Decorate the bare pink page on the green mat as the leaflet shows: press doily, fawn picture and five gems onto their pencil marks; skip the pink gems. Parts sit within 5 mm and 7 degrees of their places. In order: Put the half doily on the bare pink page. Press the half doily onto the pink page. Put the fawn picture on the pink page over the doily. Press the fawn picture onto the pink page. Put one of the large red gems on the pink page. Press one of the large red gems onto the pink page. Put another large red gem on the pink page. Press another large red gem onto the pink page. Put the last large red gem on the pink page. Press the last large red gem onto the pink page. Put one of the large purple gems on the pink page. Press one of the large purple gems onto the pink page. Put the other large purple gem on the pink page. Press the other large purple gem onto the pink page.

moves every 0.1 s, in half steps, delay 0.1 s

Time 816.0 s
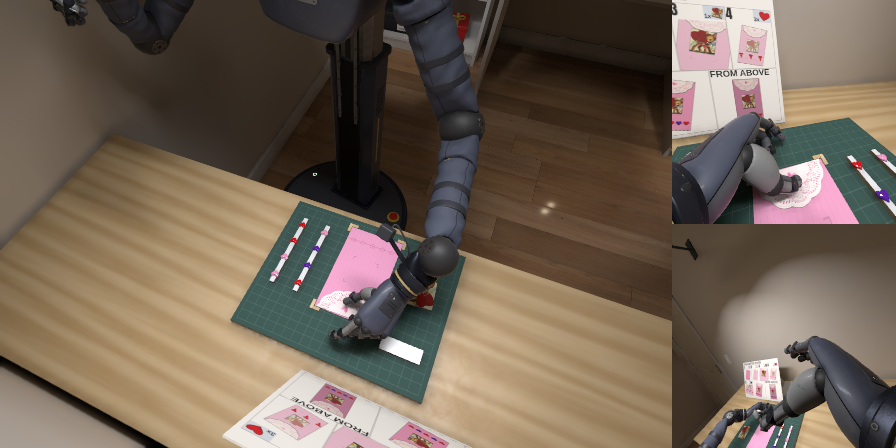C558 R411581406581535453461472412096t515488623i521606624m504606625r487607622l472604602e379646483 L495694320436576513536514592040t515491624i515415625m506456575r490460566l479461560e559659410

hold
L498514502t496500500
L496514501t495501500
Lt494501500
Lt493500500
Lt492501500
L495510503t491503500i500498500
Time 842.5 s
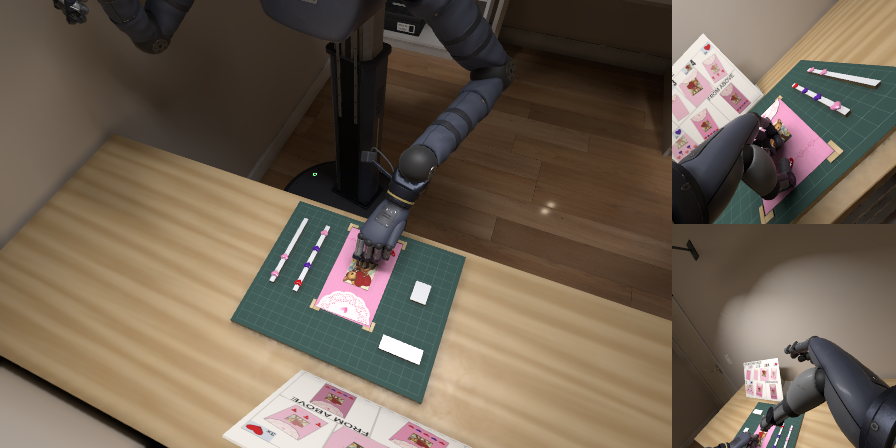C558 R411581407581535453461472412096t515488623i521606624m504606625r487607622l472604602e379646483 L510699358489598486559517579009t517470605i517434608m507457574r490460566l479461560e580652444

L496482497t501505505i500500499
L479476489502500498500i500501500
L458476480505498497500t500499499
L437482473507498495500t500497497
L422486465509500493500
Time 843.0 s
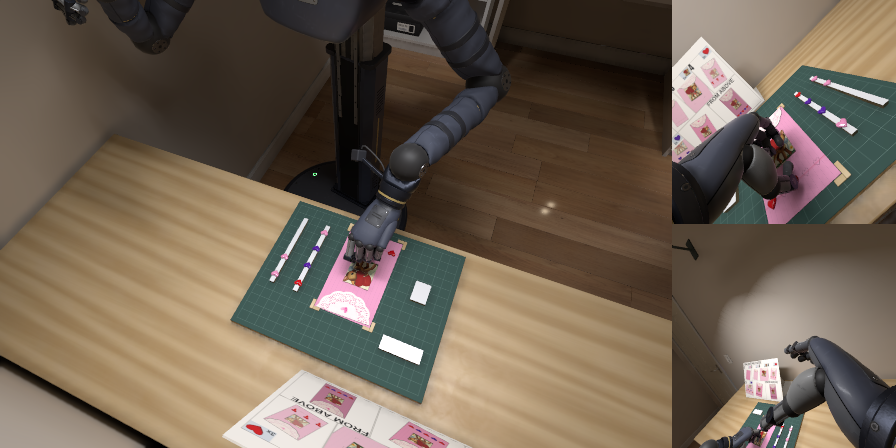C558 R411581407581535453461472412096t515488623i521606624m504606625r487607622l472604602e379646483 L504695355491599489558514580014t518474609i517434608m507457574r490460566l479461560e577655440

L415492460509500493500
L417498460507500493500
L418502464507500493500
L426504467507500495500
L441506475507498497500
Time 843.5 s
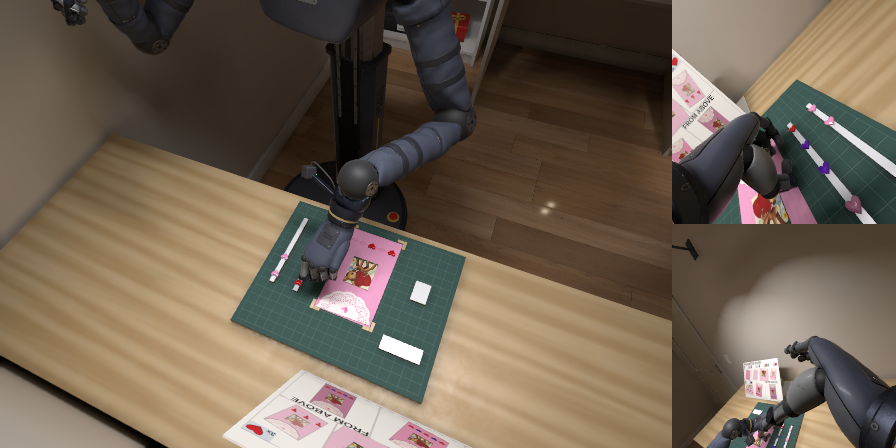C558 R411581407581535453461472412096t515488623i521606624m504606625r487607622l472604602e379646483 L482694345498600497559504581011t518472607i517434608m507457574r490460566l479461560e558663420

L460508482507498497500
L479506491
L492502497
hold
hold
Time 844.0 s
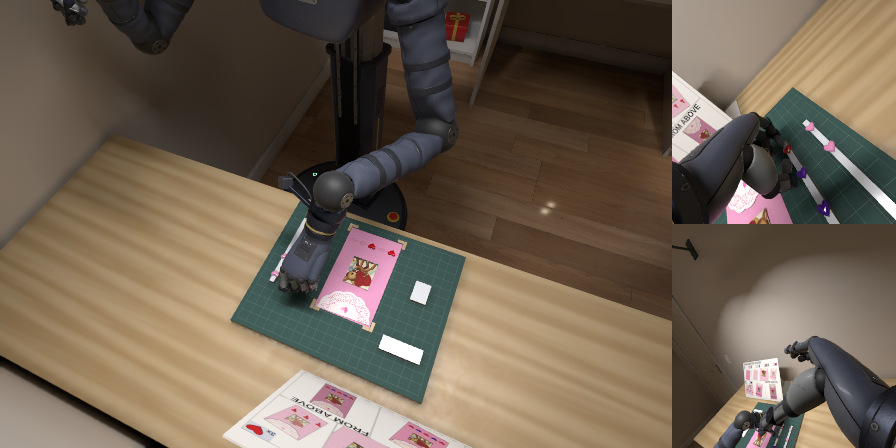C558 R411581407581535453461472412096t515488623i521606624m504606625r487607622l472604602e379646483 L474695341500600500558500581011t518472607i517434608m507457574r490460566l479461560e547664413

L500500500
hold
L498502498
L493508493
L489514490
L491516493
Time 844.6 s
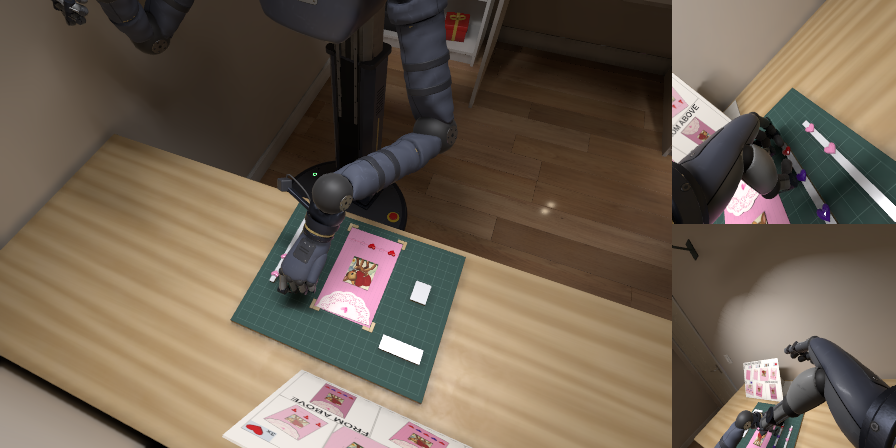C558 R411581407581535453461472412096t515488623i521606624m504606625r487607622l472604602e379646483 L473696340499600500558500581011t518472607i517434608m507457574r490460566l479461560e546664412

L497516495t500497500i501505500
L500512500t500496500
Li501505500
L502506502500500498500t499497500i500505500
Lt500498500i500505500
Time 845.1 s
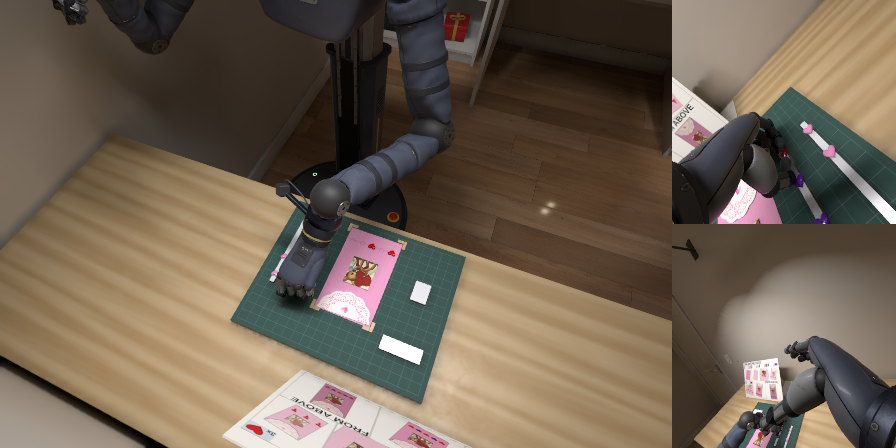C558 R411581407581535453461472412096t515488623i521606624m504606625r487607622l472604602e379646483 L472699340499600500558500581005t518468606i518440608m507457574r490460566l479461560e545665412

Lt500497500i500505500
Li500499500
Lt500499499i500502499r500500499
L502504500t501497498i501504498m500500497r500500497l500500497
Li501505498l501500497
Lt500496498i501505498m500500497r500500497
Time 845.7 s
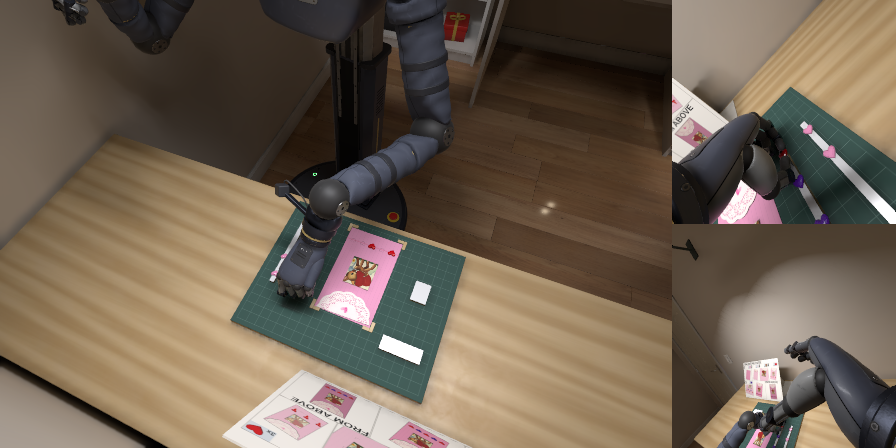C558 R411581407581535453461472412096t515488623i521606624m504606625r487607622l472604602e379646483 L472699340500600500558500581002t518467606i519442608m507457573r490460564l478461558e545665412

Lm500500497r500500497l501499498
Lm500500497l501500498
L502502500m500500497r500500497l500500498
L502496500m500500497l500500498
L505488505m500500497r500499497l500500498
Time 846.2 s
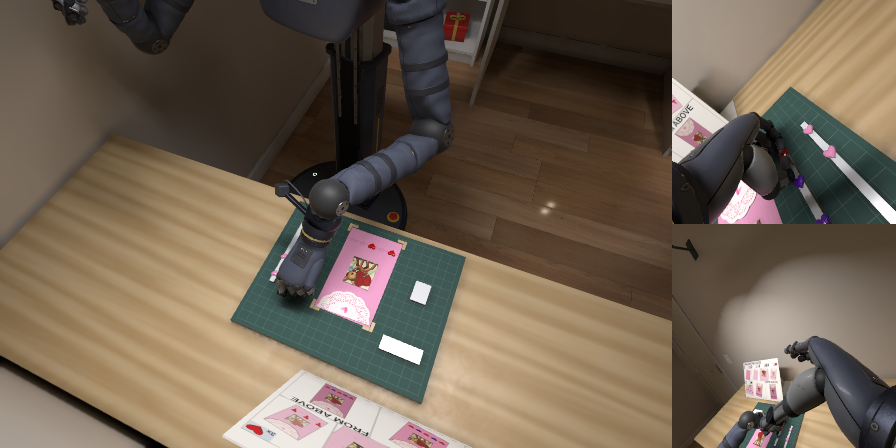C558 R411581407581535453461472412096t515488623i521606624m504606625r487607622l472604602e379646483 L472699340500600500558500581002t518467606i519442608m507457568r490460560l479461554e545665412

L518482517
L536480531m500500497r500499498l500499498
L554482546
L564486558500502500500
L570494563m500499499r500499499l500499499
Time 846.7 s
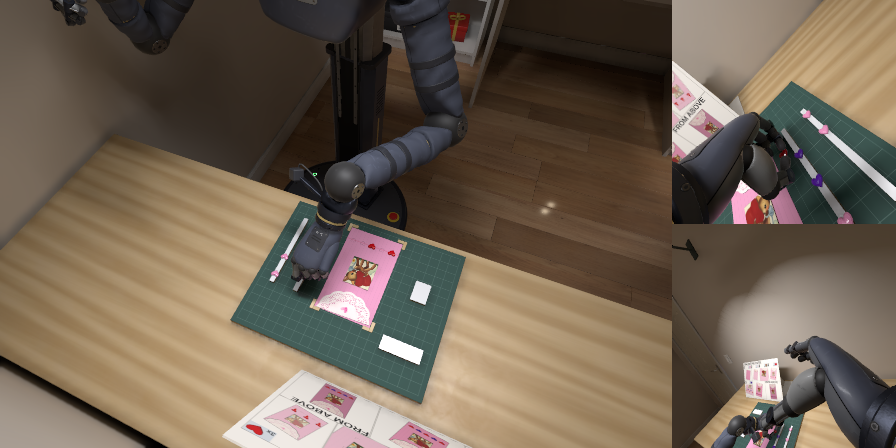C558 R411581407581535453461472412096t515488623i521606624m504606625r487607622l472604602e379646483 L481694347500600500558500581002t517467607i519442608m507457564r490459557l478459552e553664417

L570502561
L566510558
L561514553m500499500r499499499e555476567
L547516541e539480554
L530516529502502500500e525486536
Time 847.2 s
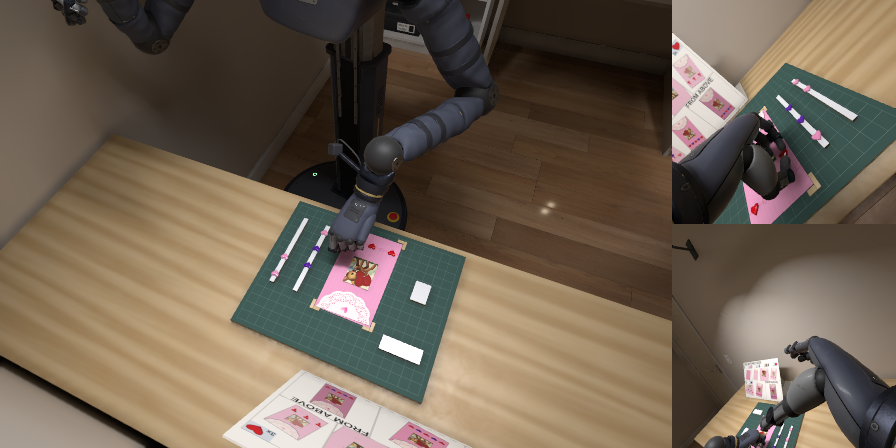C558 R411581407581535453461472412096t515488623i521606624m504606625r487607622l472604602e379646483 L499696363500600500559500581003t517467607i519442608m507455563r490458556l478459551e571659434

L516512514e514492518
L507506505e505496507
Le502498502
hold
hold
L498508502
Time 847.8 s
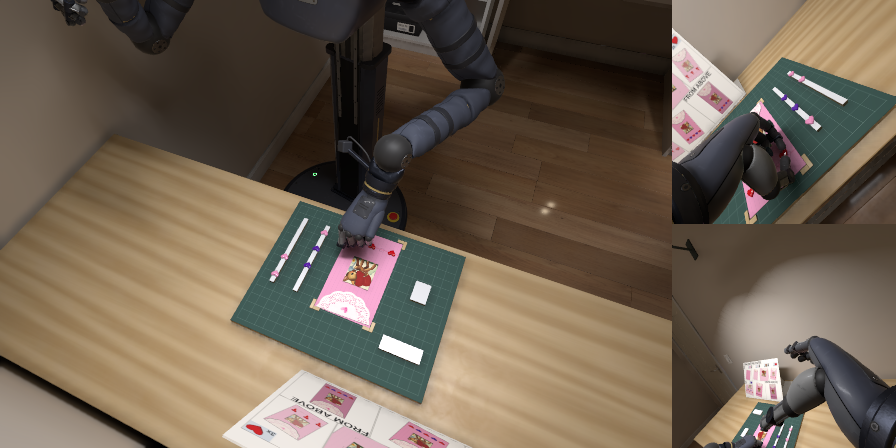C558 R411581407581535453461472412096t515488623i521606624m504606625r487607622l472604602e379646483 L502698366500600501560500580003t517467607i519442608m507455563r490458556l478459551e575656440

L496516501t500497498i500504498
L496514499t500499499i500501499
L498508500t500501500i500499500
L500504500t500503500i500498500
Lt500504500i500496500
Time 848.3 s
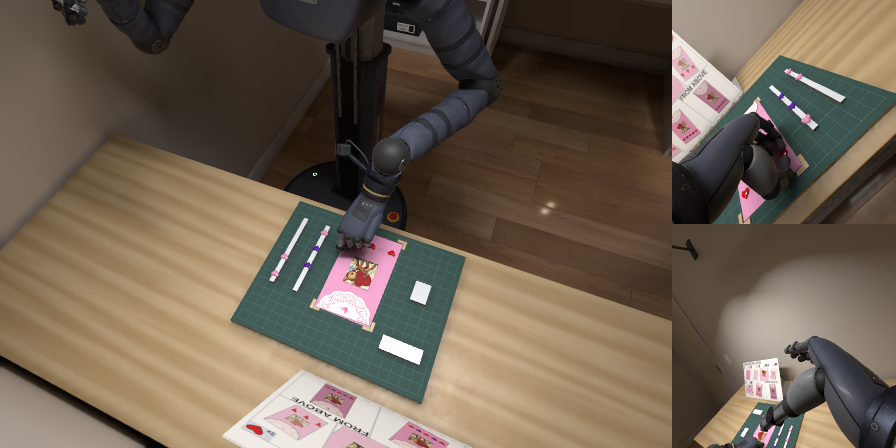C558 R411581407581535453461472412096t515488623i521606624m504606625r487607622l472604602e379646483 L501700366500600501560500580003t518467606i518442608m507455563r490458556l478459551e574657440

Lt500505500i500495500
L500500500i499492501m500501505r500500503l500501504
L502492500496500501500i499493501m500501506r500501503l500501503
L500482500491500507500i499494501m500500506r500502507l501502506
L494482487482500514500t500499500i499499500m500500506r500500504l501500503
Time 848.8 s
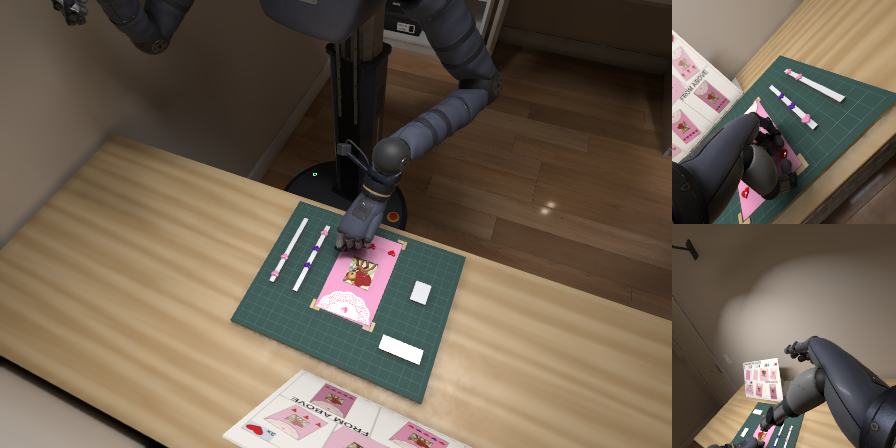C558 R411581407581535453461472412096t515488623i521606624m504606625r487607622l472604602e379646483 L501700366500600500560500580012t517472606i518436607m507456566r490458558l478459553e574657441

L489488476477500517500i500502500m499501505r500500503l500499503
L493500481484500512500r500500502l500500502
L497508492m500500502r500500502
L498518500r500500502
L500520502l501500501
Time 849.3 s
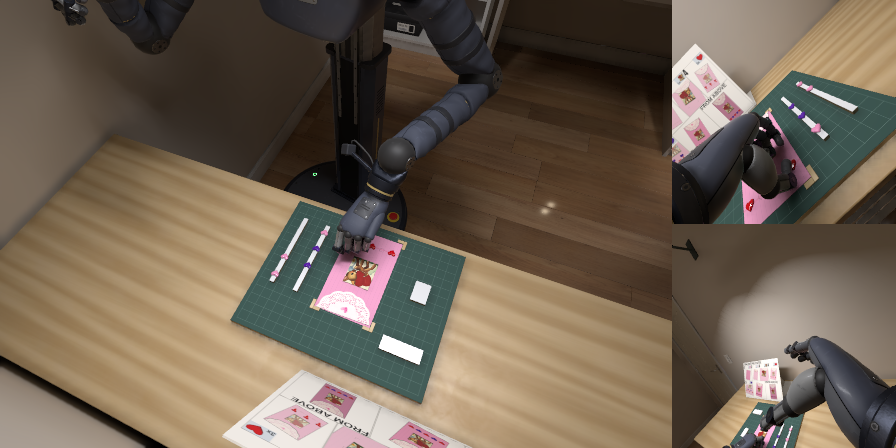C558 R411581407581535453461472412096t515488623i521606624m504606625r487607622l472604602e379646483 L500698362490599487559517579011t517472606i518434608m506457574r490459564l478460558e575656445

L500516502
L500514500r500501501l501501501
Lt501502503
hold
Lt501502504
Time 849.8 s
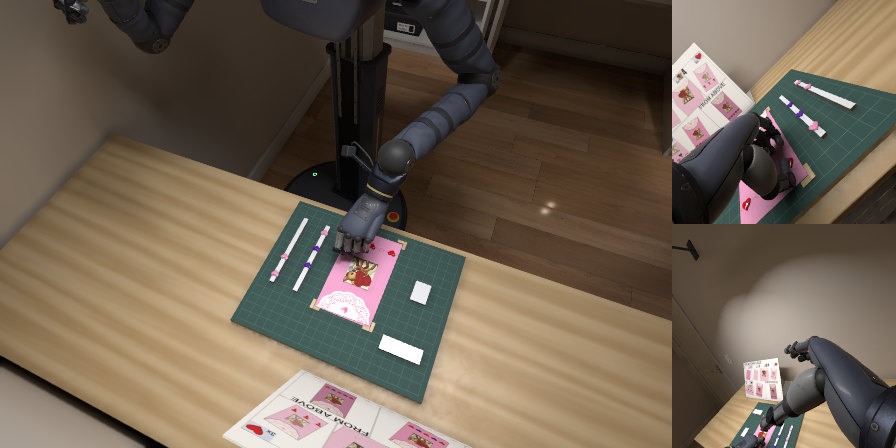C558 R411581407581535453461472412096t515488623i521606624m504606625r487607622l472604602e379646483 L500699362489598486559517579009t517470604i518434608m506456574r490460566l479461560e574657445

Lt501503504
L498510498t501506505i500498500
L498496498
L494482499502500498500t501505505i500501500
L464470497507500493500i500501500
L430468496514498488500t500499500i500501500
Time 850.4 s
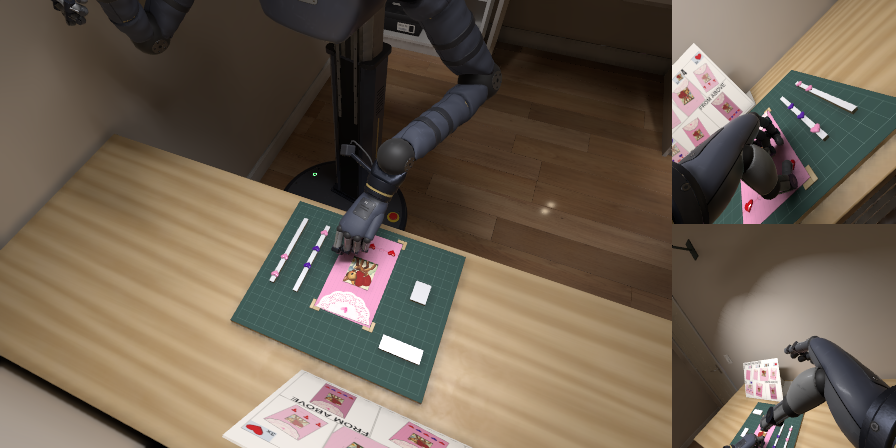C558 R411581407581535453461472412096t515488623i521606624m504606625r487607622l472604602e379646483 L499698362490599487559517579014t517473608i518433608m506456574r490460566l479461560e574657444

L422486495518498486500t500497498
L434506495518500488500t500497497
L460510496511500493500
L484504500
hold
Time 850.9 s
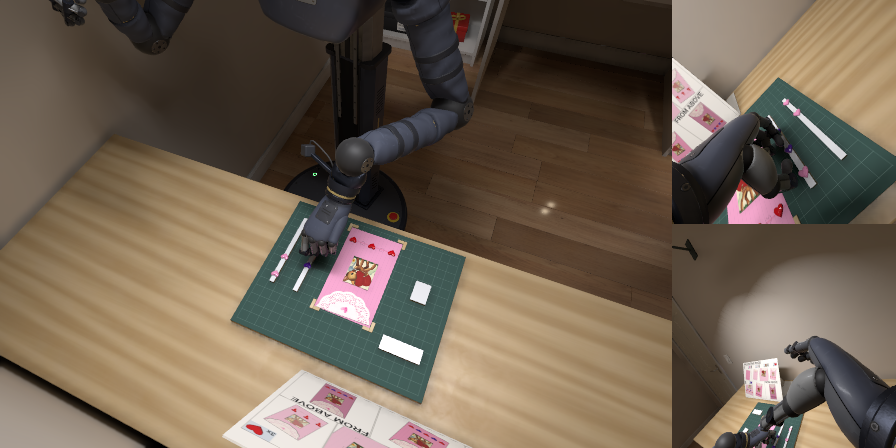C558 R411581406581535453461472412096t515488623i521606624m504606625r487607622l472604602e379646483 L483695361500600500559500581012t518472607i518434608m506456574r490460566l479461560e558665431

hold
hold
hold
L495508495
L489516492
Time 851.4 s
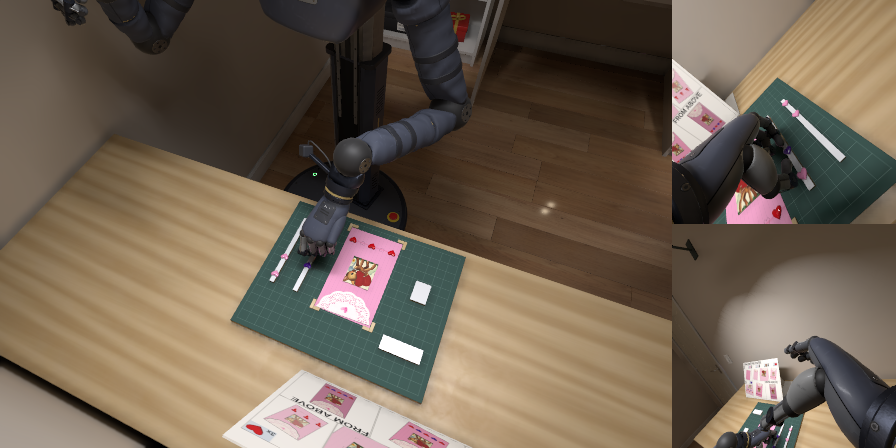C558 R411581407581535453461472412096t515488623i521606624m504606625r487607622l472604602e379646483 L483695361500600500559500581012t518472606i518434608m506456574r490460566l479461560e558665431

L491518495
L496516497t499497500i500504500
L500510500i500505500
L502506500t500497500i501505500
L502506500t500497500i500505500
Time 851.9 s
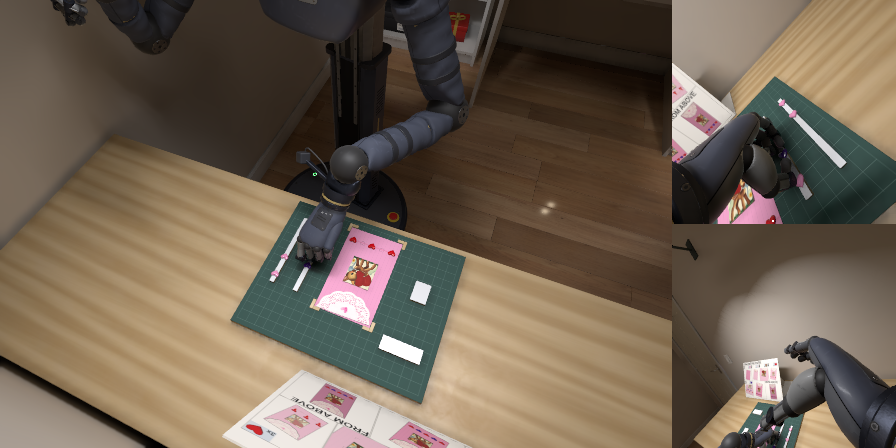C558 R411581407581535453461472412096t515488623i521606624m504606625r487607622l472604602e379646483 L481699360499600500559500581008t517470606i518437608m506456574r490460566l479461560e556666430

Li500505500
Lt500497500i500505500
Lt500497500i500504500
L502504502t500501500i500501500
Lt501499499i501502499m500500499r500500499l500499499
L502504502t501497498i501504498m500500497r500500497l500500497
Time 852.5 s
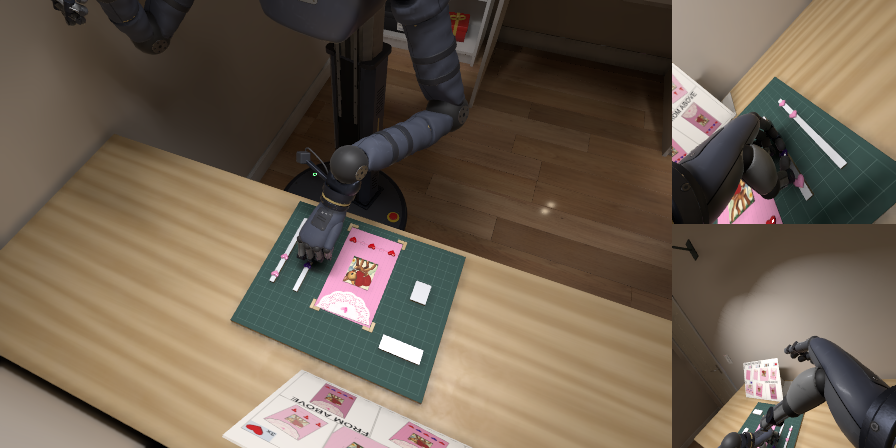C558 R411581407581535453461472412096t515488623i521606624m504606625r487607622l472604602e379646483 L481699360499600500559500581003t517467607i518442608m507456574r490460566l479461560e556666430

Ll501500497
Lt500496498i500505498m500500497r500500497l501500497
Lm500500497r500500497l501499497
L502502502i501505498m500500497
L502496502m500500497r500500497l500500498
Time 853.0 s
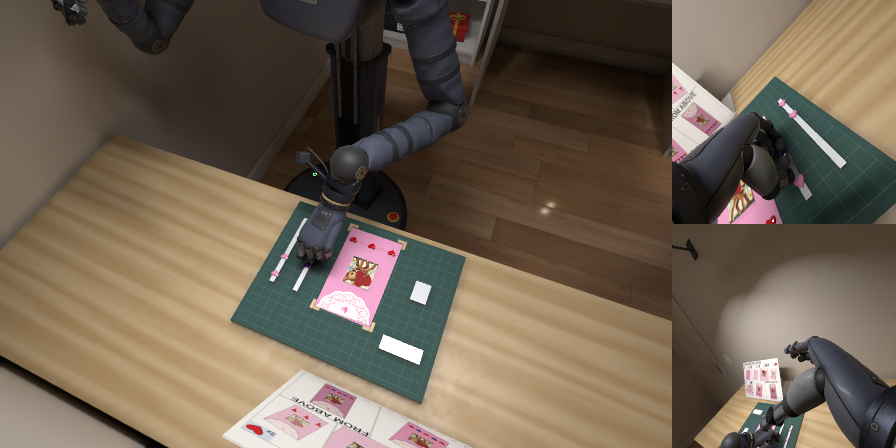C558 R411581407581535453461472412096t515488623i521606624m504606625r487607622l472604602e379646483 L481699360499600500559500581002t517466606i518442608m507456570r490460562l479461556e556666430

L506488501m500500497l500500498
L522482499m500500497r500499497l500500498
L542480500
L565482499m500500497l500499499
L579486497500502500500
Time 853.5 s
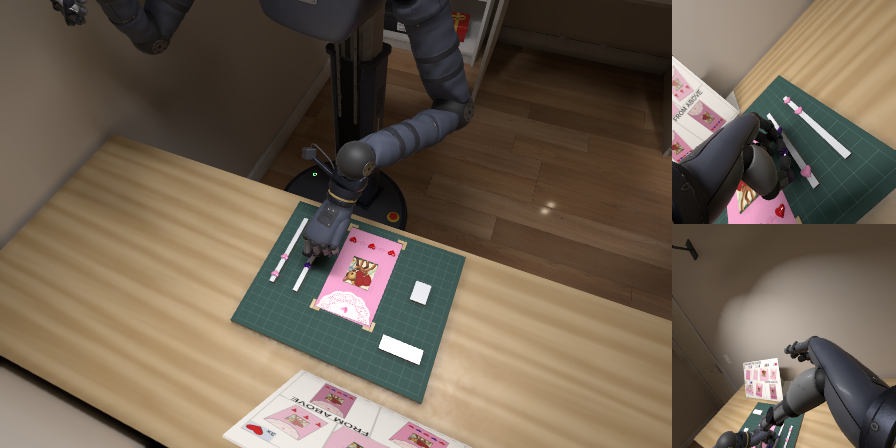C558 R411581407581535453461472412096t515488623i521606624m504606625r487607622l472604602e379646483 L486696360500600500559500581002t517466606i519442608m507456566r490459558l479460553e560664430

L585494496m500499498r500499499l500499499
L585502496
L581510498
L575516499r499499499l500499499
L559518498
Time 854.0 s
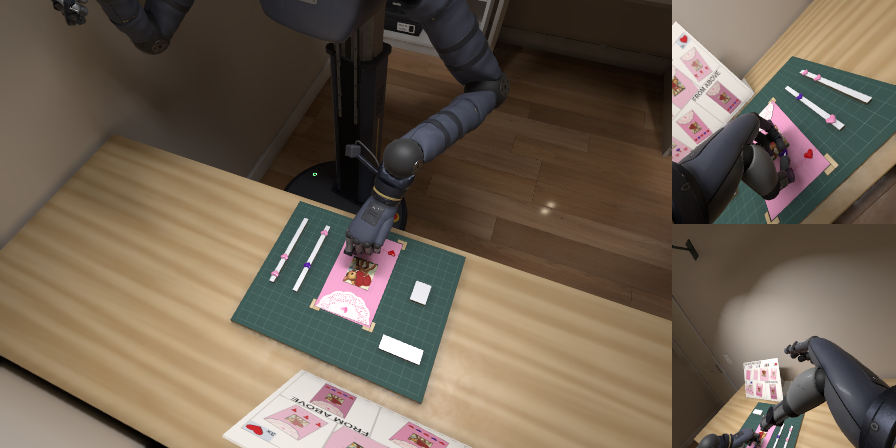C558 R411581407581535453461472412096t515488623i521606624m504606625r487607622l472604602e379646483 L508695359499600500560500580003t517466606i519442608m507455563r490458557l478459551e578654436

L539516497
L520510499
L508504499
hold
hold
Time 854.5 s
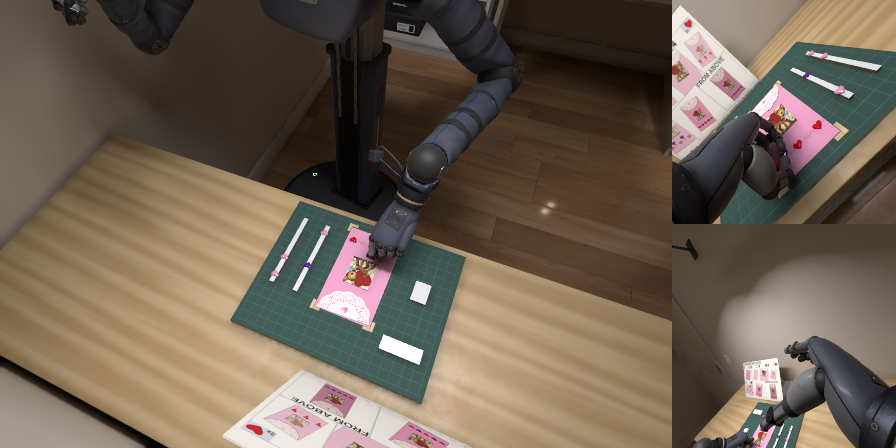C558 R411581407581535453461472412096t515488623i521606624m504606625r487607622l472604602e379646483 L517698359500600500560500580003t517466606i519442608m507455563r489458556l478458551e583650440

L498508502
L496514501t500497499i500504498r500499500
L498514502t500499499i500501499r500499500
L500508500t500501500i500499500r500501500
L500504500t500503500i500498500r500501500
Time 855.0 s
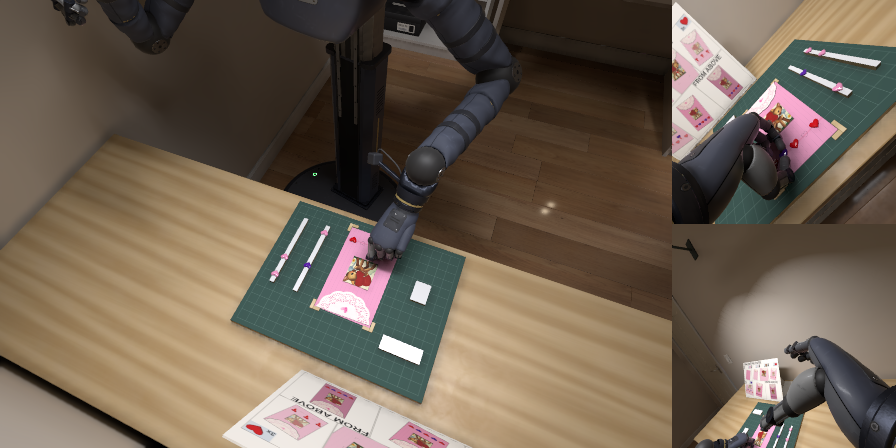C558 R411581407581535453461472412096t515488623i521606624m504606625r487607622l472604602e379646483 L517700359500600500560500580003t517466606i518442608m507455563r490457556l478458551e582650440

Lt500504501i500496500
Lt500505500i500494500
L500500500t500505501i499493501m500501505r500501504l501502504
L500492502496500501500t500504500i499494501m500501506l500501503
L500482500491500507500i499495501m500500506r500501507l501502505
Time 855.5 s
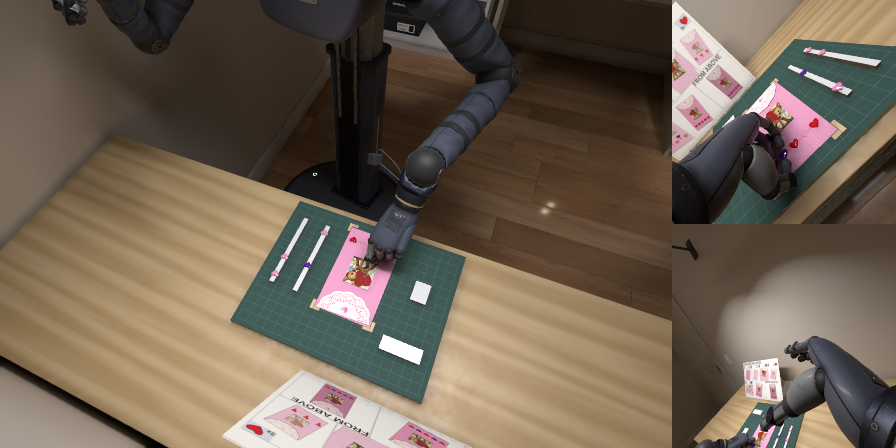C558 R411581407581535453461472412096t515488623i521606624m504606625r487607622l472604602e379646483 L517700359500600500560500580011t517472606i518437607m507456564r490459557l478459552e582651440

L495482489484500514500t500499500i499499500m500500506l500501503
L489488476477500517500t500498500i500502500m500500505r500500504
L491500480484500512500t500498500l500500502
L497510492r500500502
L500516498l501500502
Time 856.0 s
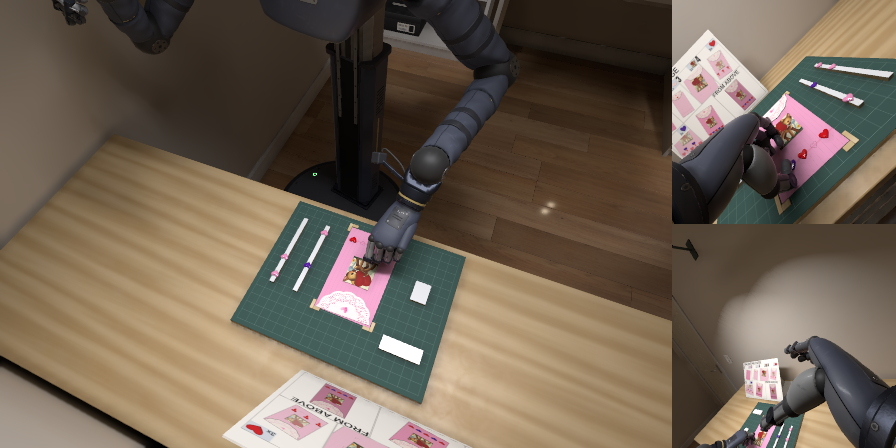C558 R411581407581535453461472412096t515488623i521606624m504606625r487607622l472604602e379646483 L515698355489599487559517579012t517472607i518435608m507456573r490459565l478461557e582651445

L500520500m500500501
L500518502l501500501
Ll500500501
hold
hold
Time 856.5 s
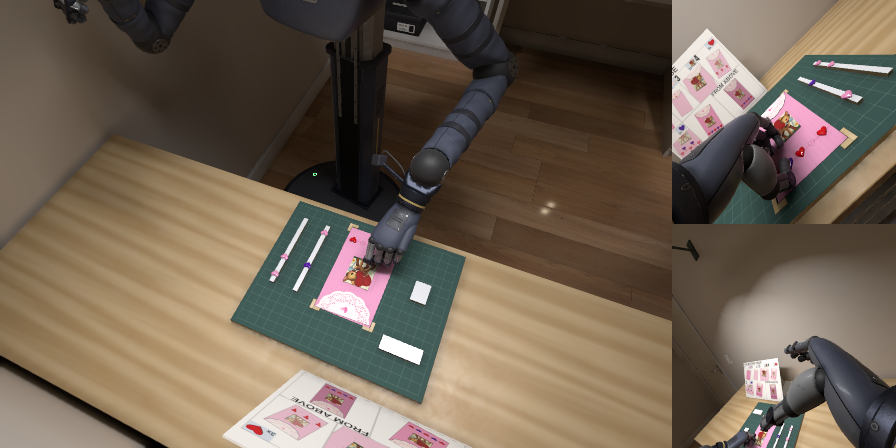C558 R411581407581535453461472412096t515488623i521606624m504606625r487607622l472604602e380646483 L515699356489598486559517579009t517470604i518435608m507456574r490460566l479461559e582651445

Lt501502504
Lt501503504
L500510498t501505505i500498500
L500496498t501506505
L496482499t502505505i500500499
L478476497502498498500t501503503i500501500
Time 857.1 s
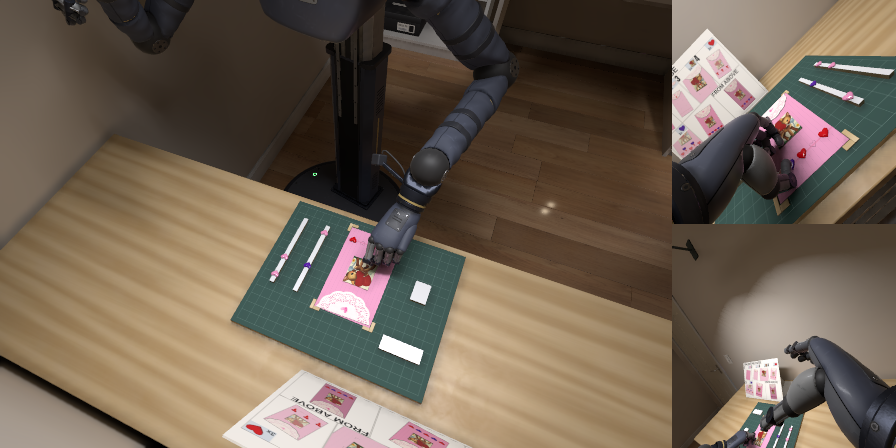C558 R411581407581535453461472412096t515488623i521606624m504606625r487607622l472604602e379646483 L515698355490599487559517579014t517473608i518433608m507456574r490460566l478461559e582651444

L456476496505498497500t500499499
L434480493507500495500t499497497
L421484491507500493500
L415492488507500493500
L415498490509500493500
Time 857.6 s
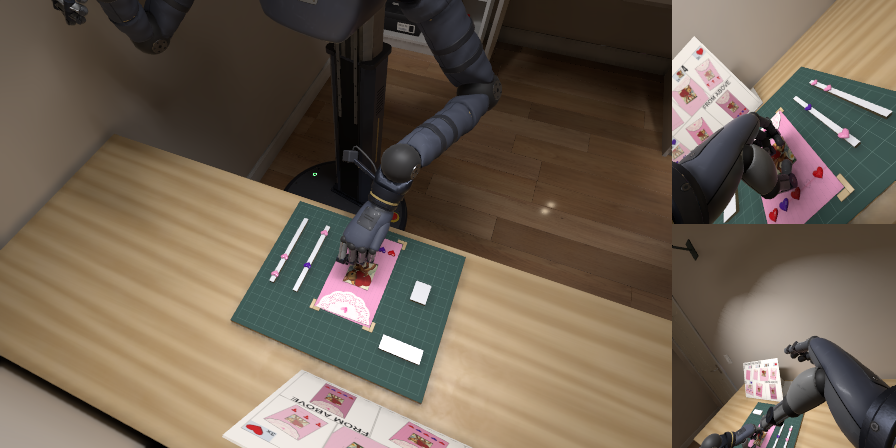C558 R411581407581535453461472412096t515488623i521606624m504606625r487607622l472604602e379646483 L500693354494599492559510580012t517472607i518434608m507456574r490460566l478461559e573658436

L417504490509500493500
L423506491507500495500
L440508493507500495500
L460508496
L478506497502500498500
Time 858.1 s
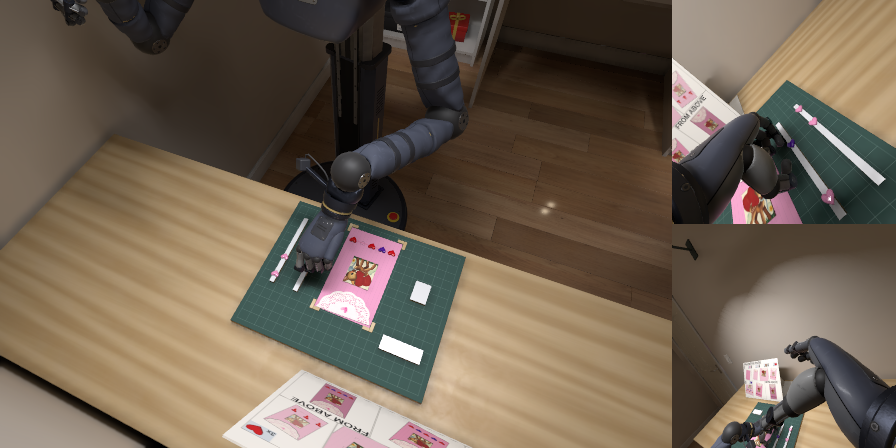C558 R411581407581535453461472412096t515488623i521606624m504606625r487607622l472604602e379646483 L482694352499600499559501581012t517472606i518434608m507456574r490460566l478461559e554665424

L492502501
L498500500
hold
L500500500
hold
L500500500
L495508495
